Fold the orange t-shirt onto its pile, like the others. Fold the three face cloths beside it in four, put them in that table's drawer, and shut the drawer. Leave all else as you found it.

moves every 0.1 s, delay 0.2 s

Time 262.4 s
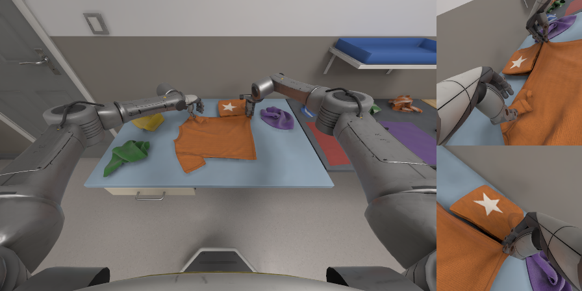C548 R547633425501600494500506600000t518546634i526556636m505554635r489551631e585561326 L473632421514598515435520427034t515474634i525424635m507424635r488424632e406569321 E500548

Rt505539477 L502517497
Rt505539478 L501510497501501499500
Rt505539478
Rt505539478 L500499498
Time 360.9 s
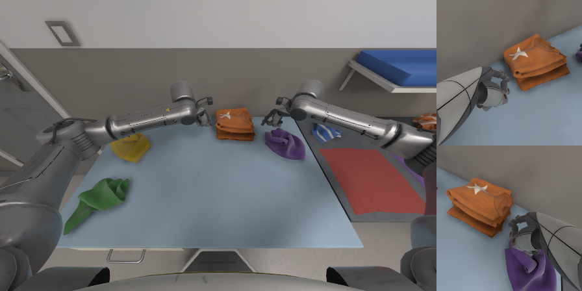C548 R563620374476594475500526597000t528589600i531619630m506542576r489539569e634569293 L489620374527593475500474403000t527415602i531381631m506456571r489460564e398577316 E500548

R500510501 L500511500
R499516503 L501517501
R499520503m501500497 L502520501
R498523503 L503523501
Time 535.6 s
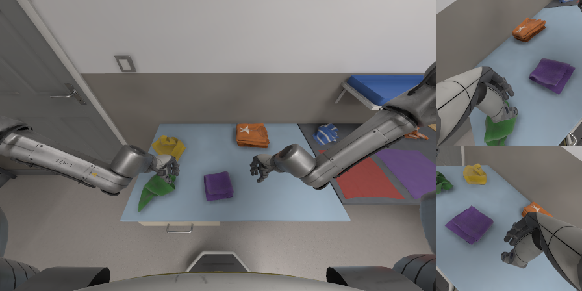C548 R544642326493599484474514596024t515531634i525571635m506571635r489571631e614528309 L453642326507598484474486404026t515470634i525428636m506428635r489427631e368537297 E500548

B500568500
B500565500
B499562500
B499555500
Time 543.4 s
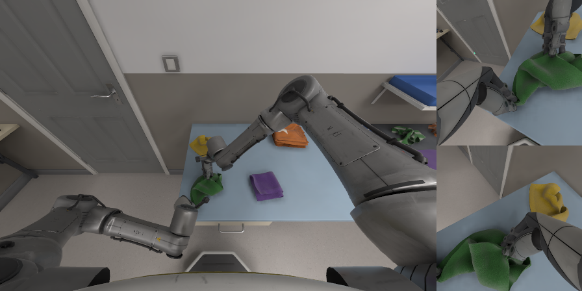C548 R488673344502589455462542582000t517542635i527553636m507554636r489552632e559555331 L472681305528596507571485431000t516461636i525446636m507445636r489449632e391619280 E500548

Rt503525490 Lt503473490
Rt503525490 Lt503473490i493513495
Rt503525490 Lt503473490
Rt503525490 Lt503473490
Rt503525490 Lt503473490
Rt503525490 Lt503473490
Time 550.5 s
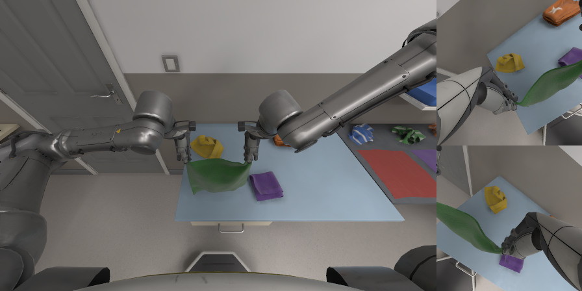C548 R530610326495594465495534594000t517543636i525553635m507554637r489552632e605501305 L472610327506594465495465406000t517460636i528446636m507447635r489449632e382577305 E500548

Rt503525490 Lt503473490
Rt503525490 Lt503473490
Rt503525490 Lt503473490
Rt503525490 Lt503473490
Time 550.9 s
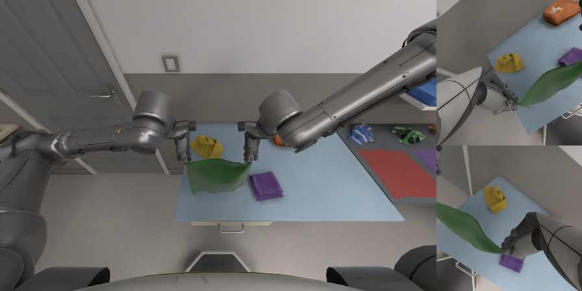C548 R530610326495594465495534594000t517543636i525553635m507554637r489552632e605501305 L472610327506594465495465406000t517460636i528446636m507447635r489449632e382577305 E500548

Rt503525490 Lt503473490
Rt503525490 Lt503473490
Rt503525490 Lt503473490
Rt503525490 Lt503473490
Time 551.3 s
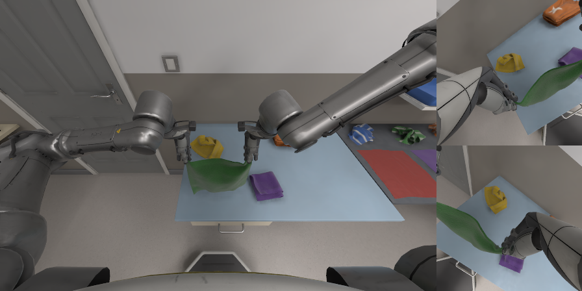C548 R530610326495594465495534594000t517543636i525553635m507554637r489552632e605501305 L472610327506594465495465406000t517460636i528446636m507447635r489449632e382577305 E500548

Rt503525490 Lt503473490
Rt503525490 Lt503473490
Rt503525490 Lt503473490
Rt503525490 Lt503473490
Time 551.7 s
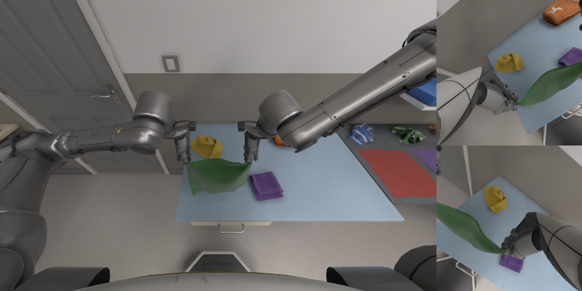C548 R530610326495594465495534594000t517543636i525553635m507554637r489552632e605501305 L472610327506594465495465406000t517460636i528446636m507447635r489449632e382577305 E500548

Rt503525490 Lt503473490
Rt503525490 Lt503473490
Rt503525490 Lt503473490
Rt503525490 Lt503473490
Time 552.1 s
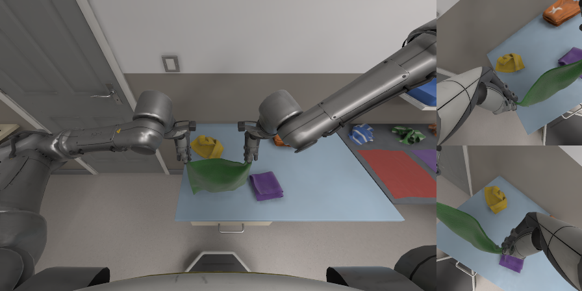C548 R530610326495594465495534594000t517543636i525553635m507554637r489552632e605501305 L472610327506594465495465406000t517460636i528446636m507447635r489449632e382577305 E500548

Rt503525490 Lt503473490
Rt503525490 Lt503473490
Rt503525490 Lt503473490
Rt503525490 Lt503473490
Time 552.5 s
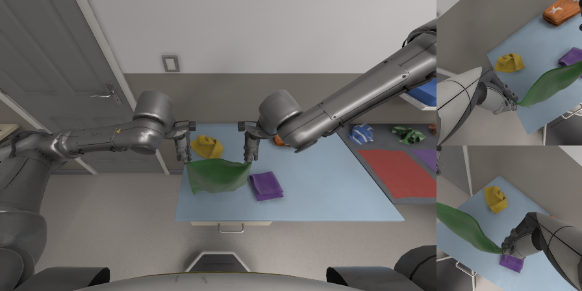C548 R530610326495594465495534594000t517543636i525553635m507554637r489552632e605501305 L472610327506594465495465406000t517460636i528446636m507447635r489449632e382577305 E500548

R500501498t503525490 L500501498t503473490e501505499
R501505496t503525490 L498505496501501500500t503473490e503519495
R502510495500501500500t503525490 L497510495t503473490e502524492
R502514498t503525490 L496514498t503473490e497511492
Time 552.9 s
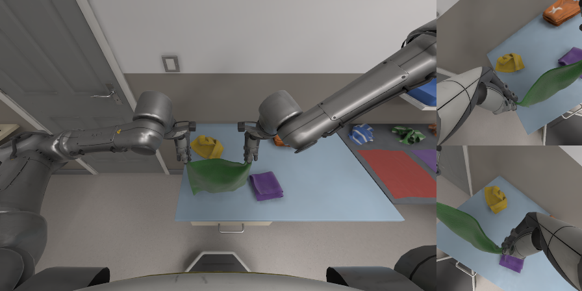C548 R530611326495594465495534594000t517543636i525553635m507554637r489552632e605501305 L472611326506594466495466406000t517460636i528446636m507447635r489449632e383580304 E500548

R502515503t503525490 L496514503500500501500t503473490e494497496
R502513510t503525490 L497512510t503473490e496497498
R503509515t503525490 L499509515t503473490e500501500
R502505518t503525490 L500505518t503473490
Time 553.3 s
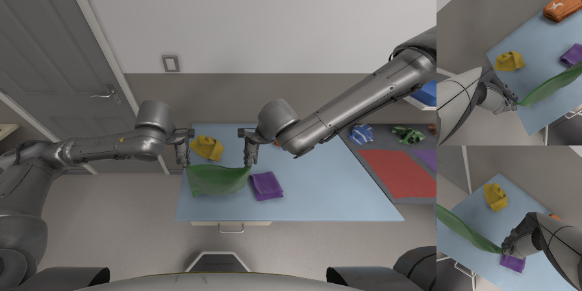C548 R531617328495594465495535594000t517543636i525553635m507554637r489552632e605507308 L470617328505594466495466406000t517460636i528446636m507447635r489449632e381582302 E500548

R501503519t503525490 L500503519t503473490
R500502520t503525490 L499502519t503473490
R500503519t503525490 L499503519t503473490
R500503518t503525490 L500503519t503473490
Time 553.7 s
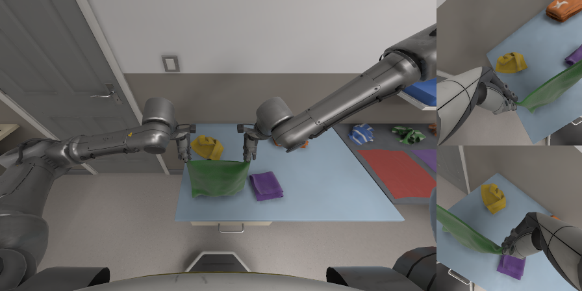C548 R531619336495594465495535594000t517543636i525553635m507554637r489552632e604508310 L470619336505594465495466406000t517460636i528446636m507447635r489449632e382582303 E500548

R501504518t503525490 L500504518t503473490
R501506518t503525490 L500506517t503473490
R500508515t503525490e490506508 L501507515t503473490
R500507511t503525490 L501507511t503473490
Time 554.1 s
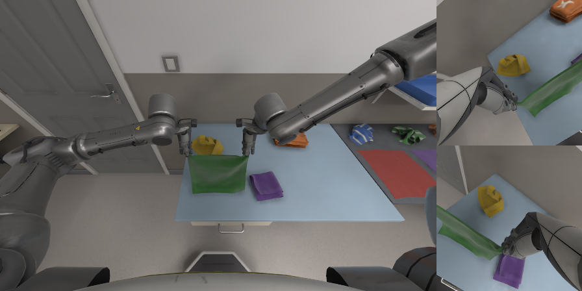C548 R531621344495594465495535594000t517543636i525553635m507554637r489552632e602510312 L470621344505594465495466406000t517460636i528446636m507447635r489449632e384582304 E500548

R500505507t503525490 L500505507t503473490
Rt503525490 Lt503473490
Rt503525490 L500500499t503473490
R501499499t503525490 Lt503473490
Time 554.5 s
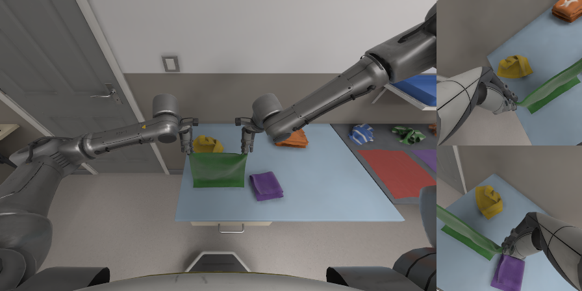C548 R531624348495594465495535594000t517543636i525553635m507554637r489552632e600511313 L470624348505594466495466406000t517460636i528446636m507447635r489449632e386583304 E500548

Rt503525490 Lt503473490
Rt503525490 Lt503473490
Rt503525490 Lt503473490
Rt503525490 Lt503473490
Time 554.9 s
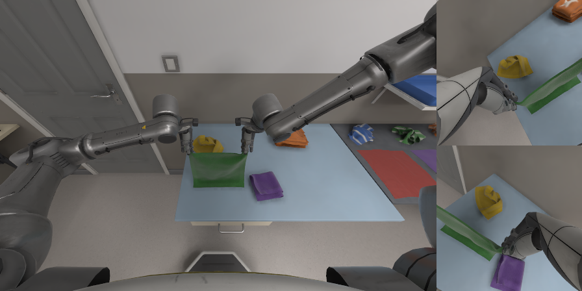C548 R532624348495594465495534594000t517543636i525553635m507554637r489552632e600511314 L470624348505594466495466406000t517460636i528446636m507447635r489449632e385584304 E500548

Rt503525490 Lt503473490
Rt503525490 Lt503473490
Rt503525490 Lt503473490
Rt503525490 Lt503473490
Rt503525490 Lt503473490
Rt503525490 Lt503473490
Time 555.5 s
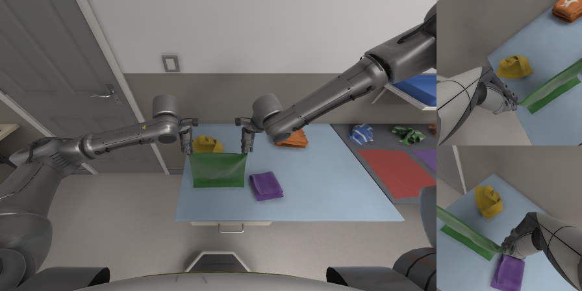C548 R532624348495594465495534594000t517543636i525553635m507554637r489552632e600511313 L470624348505594466495466406000t517460636i528446636m507447635r489449632e385584304 E500548

Rt503525490 Lt503473490
Rt503525490 Lt503473490
Rt503525490 Lt503473490
Rt503525490 Lt503473490
R500500499t503525490 L500500500t503473490
R500503503t503525490 L500503503t503473490
R501507507t503525490 L501507507t503473490
R501511510t503525490 L501511511t503473490
R501514513t503525490e499518508 L501514513t503473490
R501516514t503525490e501525509 L501515514t503473490
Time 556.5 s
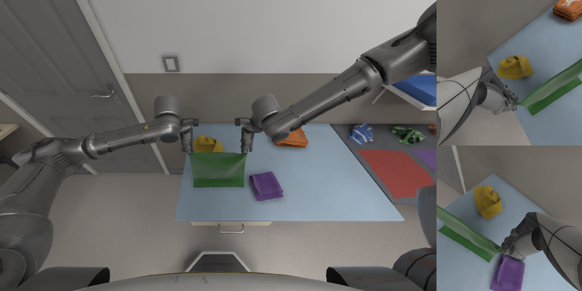C548 R532627351495594465495534594000t517543636i525553635m507554637r489552632e599514315 L470627351505594466495466406000t517460636i528446636m507447635r489449632e387585305 E500548

R501516514t503525490e500522508 L501515514t503473490
R501516513501500500500t503525490 L501516513t503473490
R500516512502500500500t503525490 L500516512501500500500t503473490
R500516512502500500500t503525490 L499516512502500499500t503473490
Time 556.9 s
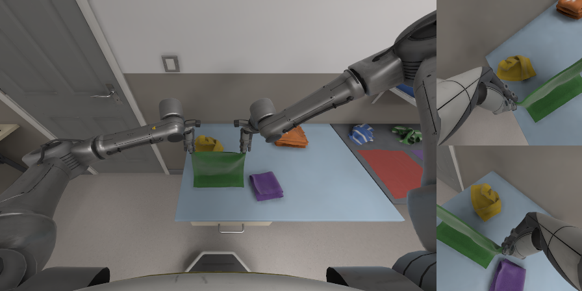C548 R532634357495594465495535594000t517543636i525553635m507554637r489552632e599522318 L470634357505594465495466406000t517460636i528446636m507447635r489449632e389588305 E500548

R500517512502500500500t503525490 L500516512t503473490
R500517512503500500500t503525490 L500517512502500500500t503473490
R500517512503500500500t503525490 L500517512503500500500t503473490
R500517512504500501500t503525490 L500518512505500500500t503473490
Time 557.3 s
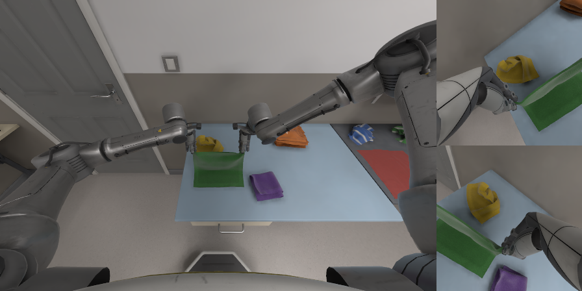C548 R532642363495594468495532595000t517543636i525553635m507554637r489552632e597529321 L470641363505594467494467406000t517460636i528446636m507447635r489449632e392591305 E500548

R501518509507500501500t503525490 L500518510507500500500t503473490
R502517502510500500500t503525490 L500516502510499500500t503473490
R501514493511500500500t503525490 L500513493512499499500t503473490
R501511483513500501500t503525490e517529494 L500511483513500499500t503473490
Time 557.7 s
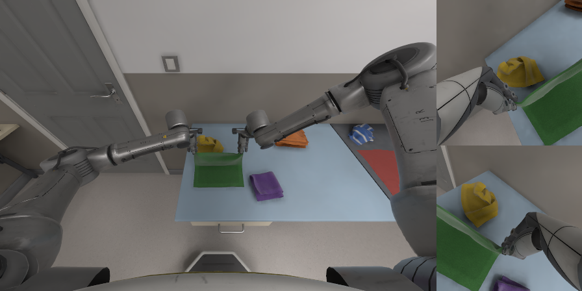C548 R532649367495596474495526597000t517543636i525553635m507554637r489552632e598536322 L470648368505596474495474404000t517460636i528446636m507447635r489449632e393594304 E500548

R500510476514500501500t503525490e519531492 L500510477514500499500t503473490e494510487
R500510475514500501500t503525490e518533491 L500511475514500499500t503473490e489520475
R501512477514500502500t503525490e515534491 L499512476514500499500t503473490e491526470
R500513478514500502500t503525490 L499512478513500499500t503473490
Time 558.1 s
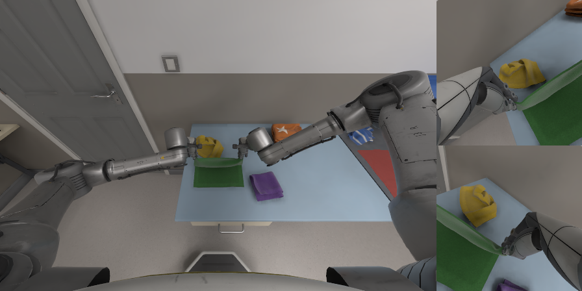C548 R532654361495600495495505600000t517542636i525553635m507553637r489552632e607551319 L470654361506600495495496400000t517459636i528446636m507447635r489449632e387603294 E500548

R500514478514500501500t503525490 L500513479513500499500t503473490
R501515478514500501500t503525490 L500515479514500499500t503473490
R501515480513500501500t503525490 L499515481514500499500t503473490
R500513484511500501500t503525490 L499512485511500500500t503473490
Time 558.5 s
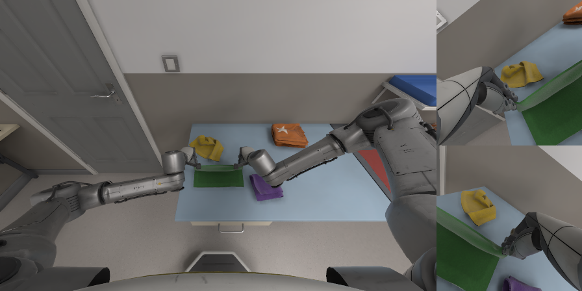C548 R532659354493599513495486599000t517542636i525553635m507553637r489552632e610562316 L470659354508599513495513401000t517459636i528446636m507447635r489449632e385611284 E500548

R500510489508500500500t503525490e497519497 L500510489508500500500t503473490
R500505494t503525490 L500505495t503473490
Rt503525490 Lt503474490
Rt503525490 Lt503474490
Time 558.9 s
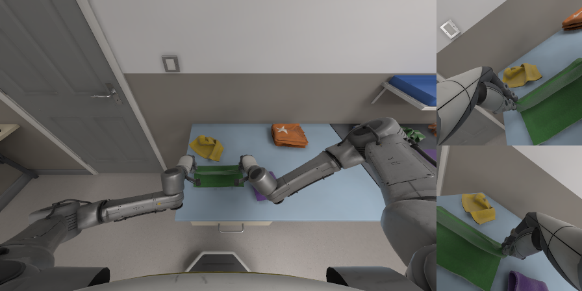C548 R532664349492596527495473596000t517542636i525553635m507553637r489552632e611575313 L470664349508596527495527404000t517459636i528446636m507447635r489449632e385619273 E500548

Rt503525490 Lt503473490
Rt503525490 Lt503473490
Rt503525490 Lt503473490
R501500499501500500500t503525490 L500500498501500500500t503474490
R501501496503500500500t503525490 L500501495503500500500t503474490
R502503492505500501500t503525490 L501503492504500500500t503473490
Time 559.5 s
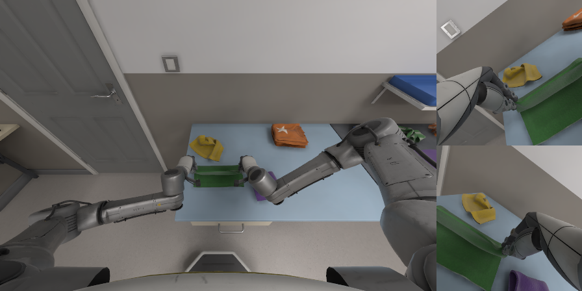C548 R532664349492596527495473596000t517542636i525553635m507553637r489552632e611575313 L470664349508596527495527404000t517459636i528446636m507447635r489449632e385619273 E500548

R502506488506499501500t503525490 L502506489506501499500t503473490
R503508487508499500500t503525490 L502508486508501499500t503474490
R503509487508500500500t503525490 L501510487508500500500t503474490e501509484
R502510489508500501500t503525490 L501511488508500500500t503474490e502508486
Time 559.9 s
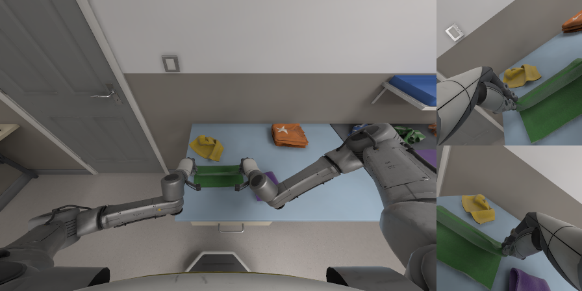C548 R533666346491594534495466594000t517542636i525553635m507553637r489552632e612581310 L471666346509594534495534406000t517459636i528446636m507447635r489449632e385623266 E500548

R502511490507500501500t503525490 L501512489507500499500t503474490
R501513490506500501500t503525490 L501512490506500499500t503474490
R501513490506500500500t503525490e499521490 L500513491506500500500t503474490
R501513491506500500500t503525490e501524486 L500513492506500500500t503474490
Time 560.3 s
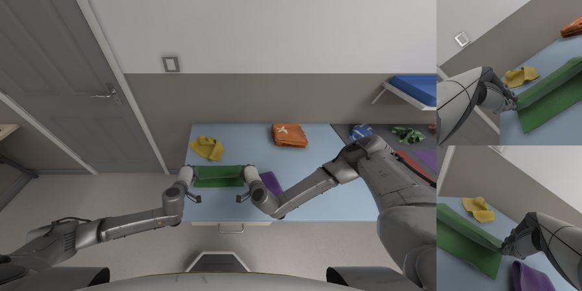C548 R534670342490589544495456590000t517542636i525553635m507553637r489552632e611589307 L471670342510590544495544410000t517459636i528446636m507447635r489449632e386626260 E500548

R500513492506500500500t503525490 L500513492506500499500t503474490
R500513493506500501500t503525490 L500513493505500499500t503474490
R500510495504500501500t503525490 L500511494504500500500t503474490
R500507496503500500500t503525490 L500507496503500500500t503474490
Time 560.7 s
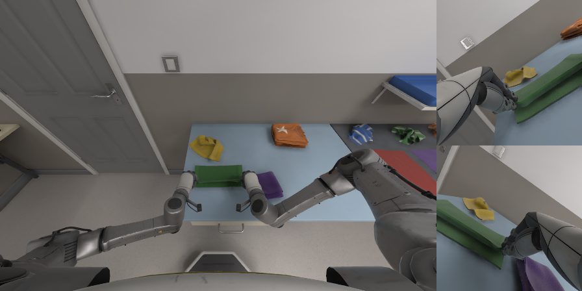C548 R534675339491586550495449586000t517542636i525553635m507553637r489552632e611596303 L471675339510586550495551414000t517459636i528446636m507447635r489449632e387629256 E500548

R500503498t503525490 Lt503474490
Rt503525490 L500500499t503474490
Rt503525490 Lt503474490
Rt503525490 Lt503474490
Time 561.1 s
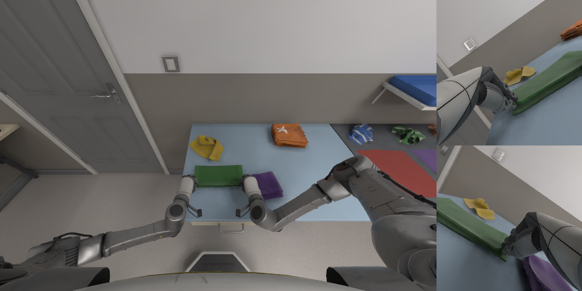C548 R534679338490583554495445584000t517542636i525553635m507553637r489552632e610601301 L471679338510584554496554416000t517459636i528446636m507447635r489449632e388630253 E500548

Rt503525490 Lt503474490
Rt503525491 Lt503475490i494513494r500499500
Rt502516494i499495497m500498497r500505500 Lt502483494i496506498m499500499r500495500
Rt500501497i500507500m500509499r500512501 Lt500499497i497495500m499491500r500487500
Rt499491499i500515500m500515499r500515500 Lt499509499i498490499m500487500r500484500
Rt499490498i500516500m499514499 Lt498510499i499486500m500486500
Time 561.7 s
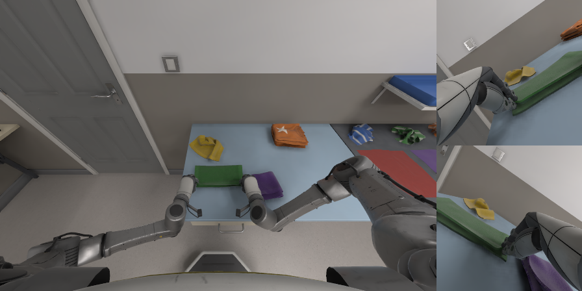C548 R534679338490584554495445584000t517541635i525554636m507556636r489556632e610601301 L471679338510584554496554416000t517458635i527443637m506444635r489444632e388630253 E500548

Rt498489500i499513499r500507499 Lt498511500i499488499r500493500
Rt499496500i500504500m500503500 Lt499504500i499495500
Rr500502500 Lm500499500
Lt500499500i500502500m500501500
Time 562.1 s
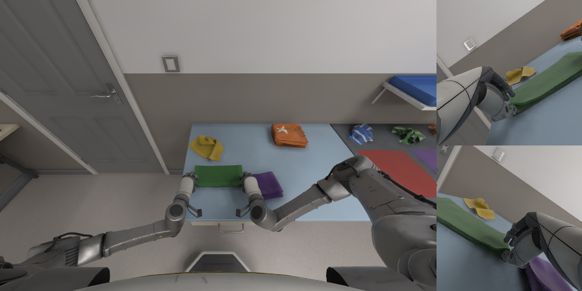C548 R534679338490583554495445584022t515532634i525570635m506569635r489568631e610601301 L471679338510584554496554416021t515468634i525430636m506431635r489432632e388630253 E500548

Rt500501500i500499500m500499500
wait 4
R500498496499500500500 L500499496499500500500
R500497492498500500500 L499498493498500500500
R500496489496500500500 L499495490497500500500
R500494488495500500500 L499493489496500501500
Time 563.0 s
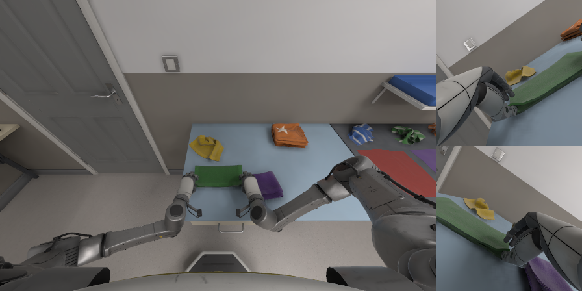C548 R534678337490584553495446584020t516532634i525569635m506568635r489569631e610600301 L471679337510584553496554416020t516468634i525431636m506432635r489431632e387630252 E500548

R501491489494500500500e505490503 L500491488494500501500e494495502
R501489490493500499500 L499489490493500500500
R501487493493500499500 L499487493492500500500
R500486494492500500500 L500486494492500501500
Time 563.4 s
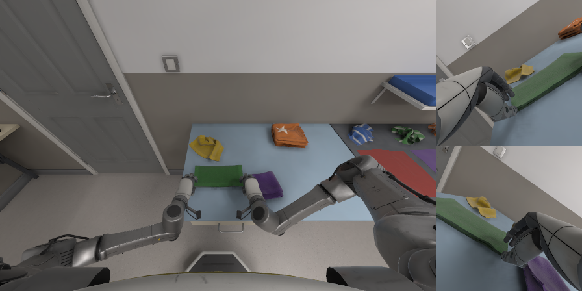C548 R534676333490587548496452587020t516532634i525569635m506568635r489569631e612599301 L471676333509587548495549413020t516468634i525431636m506432635r489431632e386629252 E500548

R501485495492500500500 L500485495492500501500
R501485496492500499500 L500486496492500500500
R500487497494500499500e504485506 L499488497494500500500
R500490498495500500500e503487505 L500490498496500501500
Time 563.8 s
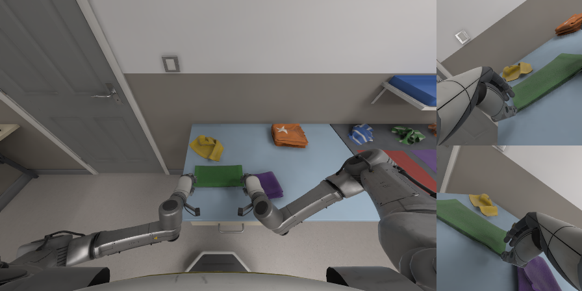C548 R534670330491593536495463593020t516532634i525569635m506568635r489569631e616591302 L470670330509593536495537407020t516468634i525432636m506432635r489431632e383626255 E500548

Re501492503 L500494499497500501500
hold
L500499499500500500500
hold
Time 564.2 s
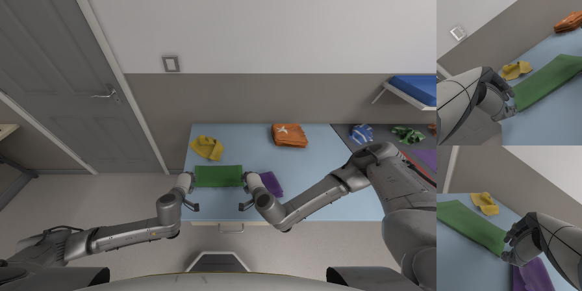C548 R535667329491595530495469595020t516532634i525569635m506568635r489569631e617588303 L470667329509595531495531405020t516468634i525432636m506432635r489431632e383625257 E500548

R499498500500499500500t500498500i500502500m500503500r500503500 L499499499t500502500i500498500m500498500r500498500
R495495501499496499500t499496500i500504500m500505500r500505500 L495496500499501500500t499505500i500494500m500494500r500494500
R490491503497493499500 L491493500498501499500t499507500i500492500m500492500r500492500
R484487505495489499500 L486489500496502499500t499506500
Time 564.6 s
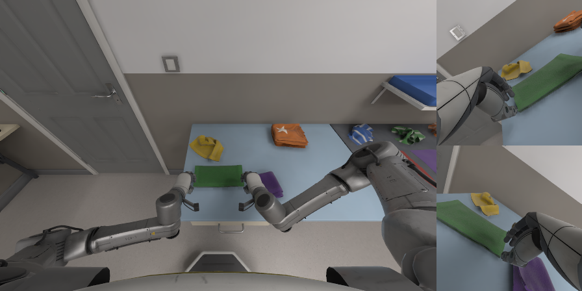C548 R534667330491595529493470595024t515531634i525571635m506571635r489571631e616587304 L469667330509595530494530405024t515469634i525429635m506429635r489429632e382624257 E500548

R480485506494486499500e495471516 L482486499495503499500e479477507
R478485507494484499500 L480485500495503500500
R477486508494483498500 L480486500494503500500
R477487508493484498500 L482487500494503499500
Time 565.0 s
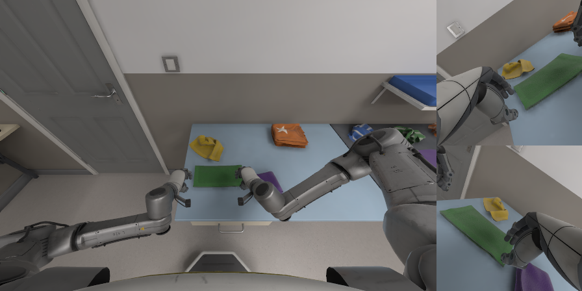C548 R526662332488597520474478594028t515529634i525573635m506573635r489574631e615576310 L463662329511597523491524403035t514475634i525423636m506423635r489423632e374616259 E500548

R477490507493484499500e487472515 L483487500495503499500
R477493507494484499500e484475515 L483488500495502499500
R477495508495484498500e483478514 L484489500495502500500
R477497509496484497500e480481514 L485490501496503500500
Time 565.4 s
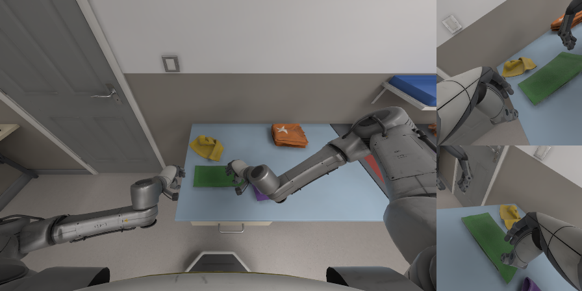C548 R516658335487599508452487587028t515529634i525573635m506573635r489574631e609565316 L455657329513598515487516402036t514475634i525423636m506423635r489423632e366605259 E500548

R476499508498483497500e475483515 L487491501497503499500
R476500508498483497500 L487493500497503499500
R475500508498483497500 L487492500497503499500
R475501508498484497500 L488492501497503499500
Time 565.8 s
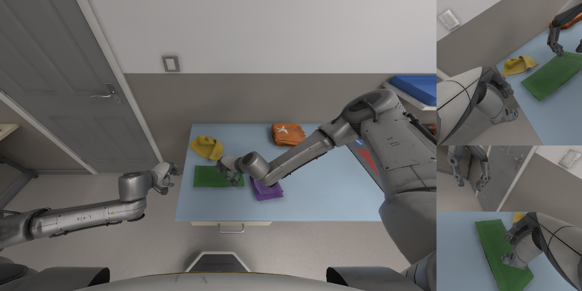C548 R507657338491600501434493575028t515529634i525573635m506573635r489574631e602559321 L450654330514599510484512402036t514475634i525423636m506423635r489423632e361597259 E500548

R475503508499484496500 L489493502497502499500
R476504509499483496500 L490493502497502499500
R476504509498483497500 L489493502497503500500
R475504508498484497500 L489493502497503500500
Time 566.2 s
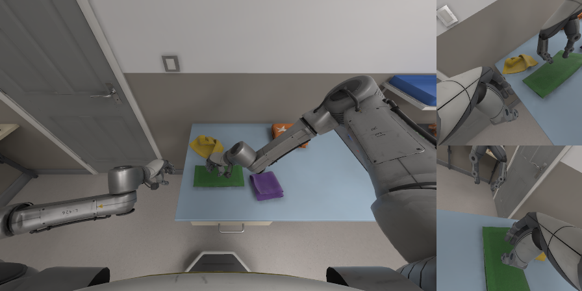C548 R495659342498600496416500554028t515529634i525573635m506573635r489574631e585552328 L444651330516599504480507402036t514475634i525423636m506423635r489423632e356586259 E500548

R475505508499484496500 L488493502497503499500
R475506507499483496500 L488493502497502499500
R475507507498483497500 L487493502496502499500
R474511508499484497500 L486492503495504499500
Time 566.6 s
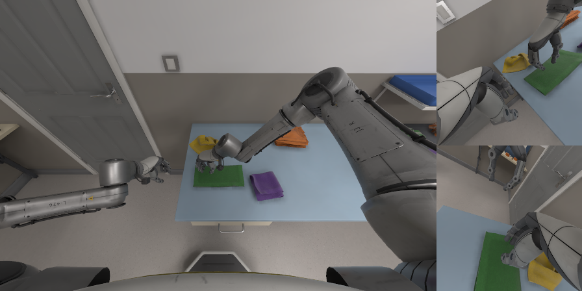C548 R485662346505600494405506531028t515529634i525573635m506573635r489574631e568549330 L439648331517599499476503403036t514475634i525423636m506423635r489423632e353577259 E500548

R474517507500484497500 L484492503494506500500
R476525506500484498500 L484492504494506500500
R482531504500486498500 L485493503494505499500e500470510
R490528501500492499500 L490494502496503500500e500479507
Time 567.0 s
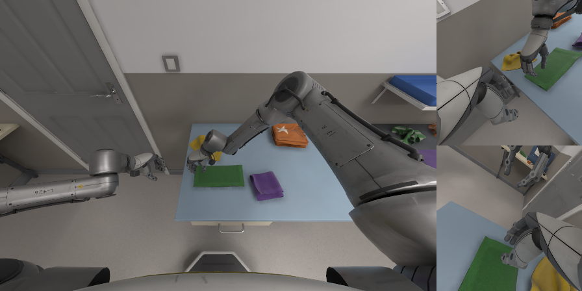C548 R474669349510599494401511507028t515529634i525573635m506573635r489574631e551555330 L433646333517598489469495405036t514475634i525423636m506423635r489423632e352566260 E500548

R496520499 L494496501
R500510499
R501503499501500500500
R501499499
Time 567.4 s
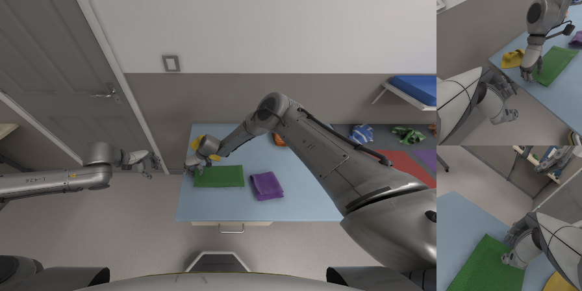C548 R471679350512599494401512500028t515529634i525573635m506573635r489574631e545564328 L429644333517597485466492406036t514475634i525423636m506423635r489423632e351560261 E500548

hold
hold
hold
hold
R502498499 L502498498
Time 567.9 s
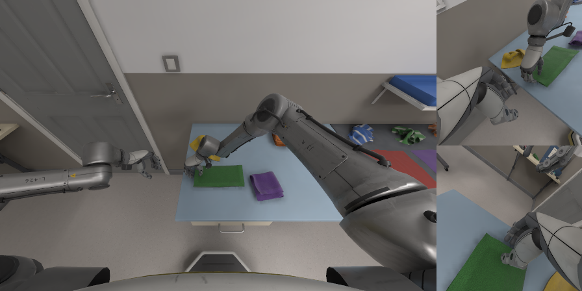C548 R471679350512599495401512500028t515529634i525573635m506573635r489574631e545564328 L429645333517597485467492406036t514475634i525423636m506423635r489423632e351560261 E500548

hold
L502499499
hold
hold
R501500499
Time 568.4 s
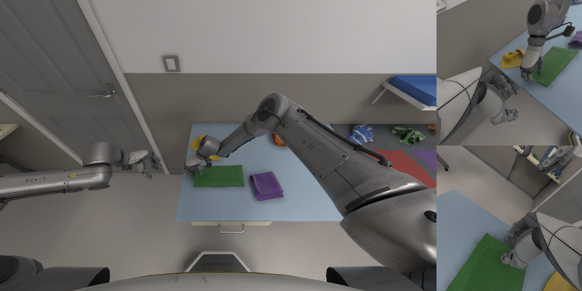C548 R471679350512599495401512500028t515529634i525573635m506573635r489574631e545564328 L430644333517597485467492406036t514475634i525423636m506423635r489423632e351560261 E500548

R501501499
R501502499
R502502499
R502502498
R501502499
